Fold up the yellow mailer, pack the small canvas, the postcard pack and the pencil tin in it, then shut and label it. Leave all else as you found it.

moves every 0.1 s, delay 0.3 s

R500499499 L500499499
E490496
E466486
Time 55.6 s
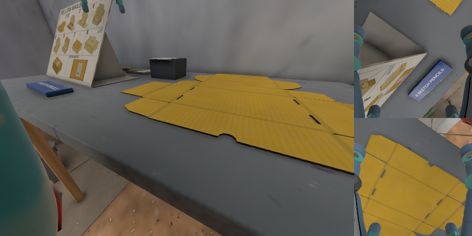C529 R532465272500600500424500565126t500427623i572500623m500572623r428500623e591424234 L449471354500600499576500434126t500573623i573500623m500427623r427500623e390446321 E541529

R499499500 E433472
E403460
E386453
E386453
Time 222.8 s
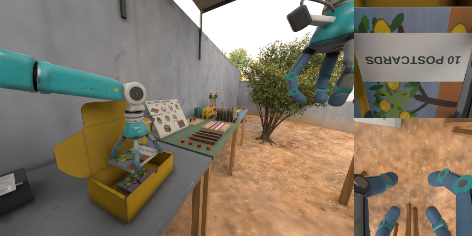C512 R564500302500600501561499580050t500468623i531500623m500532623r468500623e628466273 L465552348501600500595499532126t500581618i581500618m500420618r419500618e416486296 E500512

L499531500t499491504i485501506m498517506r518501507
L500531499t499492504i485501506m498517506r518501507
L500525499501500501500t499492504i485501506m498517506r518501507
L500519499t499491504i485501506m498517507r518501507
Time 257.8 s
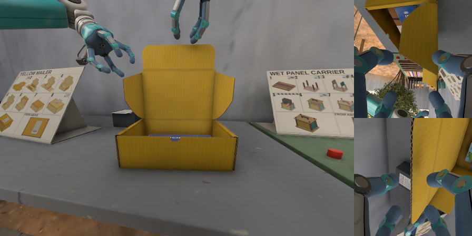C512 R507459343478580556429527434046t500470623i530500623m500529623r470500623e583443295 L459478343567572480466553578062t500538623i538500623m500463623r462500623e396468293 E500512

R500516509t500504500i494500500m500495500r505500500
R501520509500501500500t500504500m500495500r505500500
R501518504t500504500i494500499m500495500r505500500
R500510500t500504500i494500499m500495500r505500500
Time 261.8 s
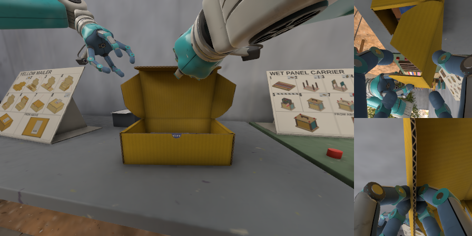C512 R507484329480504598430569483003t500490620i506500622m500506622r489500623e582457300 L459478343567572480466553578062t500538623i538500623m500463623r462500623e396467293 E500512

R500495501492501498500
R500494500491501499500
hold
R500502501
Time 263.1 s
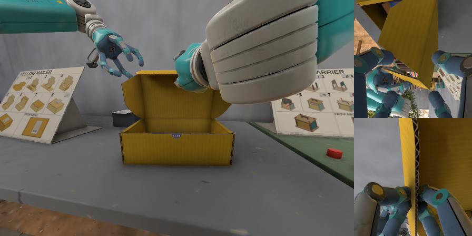C512 R507486331480492598430570491002t500490619i505500622m500506622r490500623e580462301 L467481345567572482467551579059t500536623i536500623m500464623r464500623e400469295 E500512

R500504501497501498500t500518487i469500471m500468471r535500470 L513513495m500499500
R501502499493500499500t500506496i487500492m500487492r514500492 L509509497
R502500496489499499500t500499500i501500500m500501500r499500500
R503502488t500498500i501500499m500501499r498500500 L502504500500500501500m500507500
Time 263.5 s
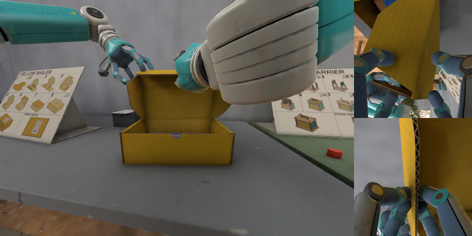C512 R507486331480492598430571491002t500491619i505500622m500506622r490500623e580462301 L474487344567572480468552579061t500536623i536500623m500462623r464500623e403472297 E500512

R503503479494499500500t500499500i499500499m500499499r499500500e498498500 Lm500509500
R506496478485496502500t500499500i500500499m500499499r499500500 Lm500512499
R512485483474492504500t500493501i508500500m500507499r492500500 Lm500514499
R518479489468489506500t500480502i523500499m500521498r483500500 Li499500501m500517499
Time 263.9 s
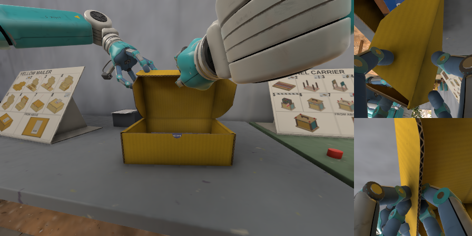C512 R507487328478501598431570483007t500489620i508500623m500509624r488500623e582461301 L476489343567571479469553579068t500536623i538500623m500455623r464500623e404473297 E500512

R521477495466488507500t500473503i532500497m500530499r476500500 Lm500519498
R523478501467488506500t500481502i528500496m500523500 Li498500500m500519498
R525480509468488506500t500492501i513500500m500512501 Li498500500m500516497
R525481515470489506500i501500501e537500472 Lm500515497
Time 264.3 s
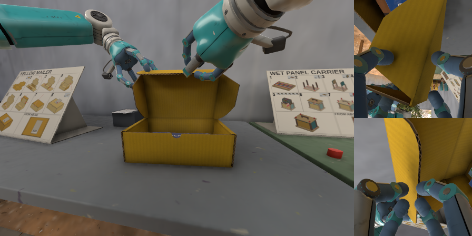C512 R512484321467532589431555454022t500480621i519500624m500516623r482500623e597454295 L477488343567571479469553579068t500536623i538500623m500455624r464500623e404473297 E500512

R525485521469489507500i496500502e519519491
R525490526466488507500e504525506
R523496529466487507500r499500500
R518501530470488506500 Lm500510498
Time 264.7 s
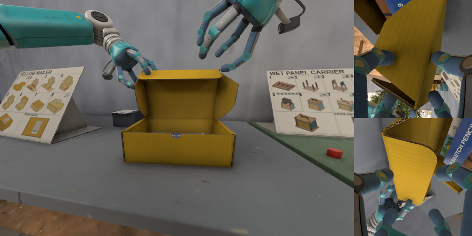C512 R522476324449564558438519424062t500462623i541500622m500537623r464500623e619450280 L477489343567572479468552579060t500536623i537500624m500464623r464500623e404473297 E500512

R514507530473489505500
R509512528478491504500 Li500500499m500509498
R504516523485494503500 Lm500508498
R501513514491498502500
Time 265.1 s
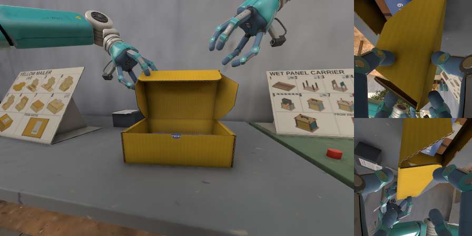C512 R533475337435576506455468416062t500462623i538500623m500538623r462500623e613462288 L477489343567572479468552579058t500536623i536500624m500466623r464500623e404473297 E500512

R501506505
Lm500507498
R500498500501500499500
Lm500506499
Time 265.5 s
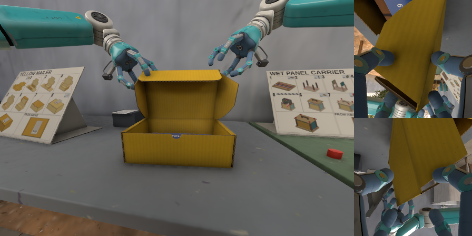C512 R534480344432572486464450421062t500462623i538500623m500538623r462500623e606466293 L477489343567572479468552579058t500536623i537500623m500465623r464500623e404473297 E500512

Ri499500500m500499500r501500500
R497502497t500503499i495500499m500495499r504500499 L499500501m500505499
R492508495499501500500t500507499i490500498m500490498r510500498 L501500502499502500500i499500501
R489512494498501500500t500501500i499500500m500501500r500500501 L502501502499503500500
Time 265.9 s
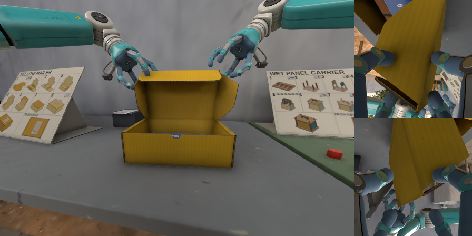C512 R534480345432572486464450421062t500462623i538500623m500538623r462500623e605466294 L477489343567572479468552579058t500536623i537500623m500466623r464500623e404473297 E500512

R489513494498501500500t500498501i503500501m500503501r497500501 L503501503500503501500m500504500
R488512494m500505501 L504501503500502501500
R488511494499501500500i504500501e499504501 L504500503500502500500
R492508496i503500500e500501501 Lm500504500
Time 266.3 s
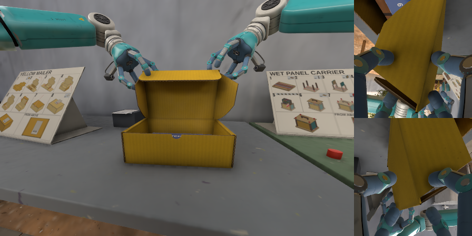C512 R532484343432572485463449423052t500467622i532500622m500532622r468500622e606468294 L477489344566571477470553579058t500536623i537500623m500465622r464500623e406473298 E500512

R497503497499500500500 L502501500500500500500m500503500
Li497500499
Ri499500500
R500498499i498500500 Lm500502501
